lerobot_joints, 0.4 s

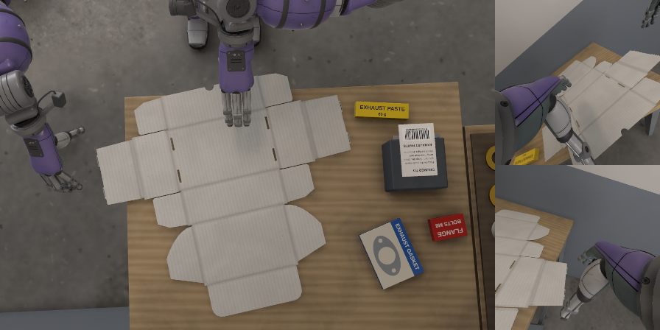R joints 71 48 -34 85 59 -67 32, 611 -284 907, -4 32 -95, 99 -12 -8, 96, tips 15 -12 123, 21 106 124, 4 106 125, -13 107 122. L joints 94 33 -74 124 39 -98 79, 476 47 950, 0 0 -100, -100 0 0, 96, tips 15 36 106, 21 -129 107, 4 -130 108, -13 -131 104. Torso joints 421. Base. Camera 759 74 2057, -10 0 -99, 4 100 -1
{"right_j1.pos": 70.6, "right_j2.pos": 48.3, "right_j3.pos": -33.8, "right_j4.pos": 85.5, "right_j5.pos": 58.6, "right_j6.pos": -67.1, "right_j7.pos": 32.1, "right_grip.pos": 100, "right_thumb_x.pos": 15.0, "right_thumb_y.pos": -12.0, "right_thumb_z.pos": 123.1, "right_index_x.pos": 21.1, "right_index_y.pos": 105.7, "right_index_z.pos": 124.2, "right_middle_x.pos": 4.0, "right_middle_y.pos": 106.3, "right_middle_z.pos": 125.3, "right_ring_x.pos": -12.5, "right_ring_y.pos": 106.7, "right_ring_z.pos": 121.6, "left_j1.pos": 94.4, "left_j2.pos": 33.4, "left_j3.pos": -73.6, "left_j4.pos": 124.0, "left_j5.pos": 39.0, "left_j6.pos": -98.3, "left_j7.pos": 79.1, "left_grip.pos": 100, "left_thumb_x.pos": 15.1, "left_thumb_y.pos": 36.2, "left_thumb_z.pos": 106.3, "left_index_x.pos": 21.1, "left_index_y.pos": -129.4, "left_index_z.pos": 106.7, "left_middle_x.pos": 3.8, "left_middle_y.pos": -130.4, "left_middle_z.pos": 108.3, "left_ring_x.pos": -12.7, "left_ring_y.pos": -130.9, "left_ring_z.pos": 104.3, "t1.pos": 421.4, "forward.pos": 0.0, "left.pos": 0.0, "turn_left.pos": 0.0}

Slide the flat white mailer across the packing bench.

{"right_j1.pos": 78.0, "right_j2.pos": 34.6, "right_j3.pos": -33.6, "right_j4.pos": 76.8, "right_j5.pos": 61.5, "right_j6.pos": -75.1, "right_j7.pos": 24.0, "right_grip.pos": 100, "right_thumb_x.pos": 14.9, "right_thumb_y.pos": -12.0, "right_thumb_z.pos": 123.1, "right_index_x.pos": 21.1, "right_index_y.pos": 105.6, "right_index_z.pos": 124.2, "right_middle_x.pos": 3.9, "right_middle_y.pos": 106.3, "right_middle_z.pos": 125.3, "right_ring_x.pos": -12.6, "right_ring_y.pos": 106.7, "right_ring_z.pos": 121.6, "left_j1.pos": 94.4, "left_j2.pos": 33.5, "left_j3.pos": -73.5, "left_j4.pos": 124.0, "left_j5.pos": 39.0, "left_j6.pos": -98.3, "left_j7.pos": 79.1, "left_grip.pos": 100, "left_thumb_x.pos": 14.6, "left_thumb_y.pos": 36.3, "left_thumb_z.pos": 106.0, "left_index_x.pos": 21.0, "left_index_y.pos": -129.4, "left_index_z.pos": 106.7, "left_middle_x.pos": 3.9, "left_middle_y.pos": -130.6, "left_middle_z.pos": 108.2, "left_ring_x.pos": -12.6, "left_ring_y.pos": -130.6, "left_ring_z.pos": 104.9, "t1.pos": 421.4, "forward.pos": -0.1, "left.pos": 0.2, "turn_left.pos": 0.0}
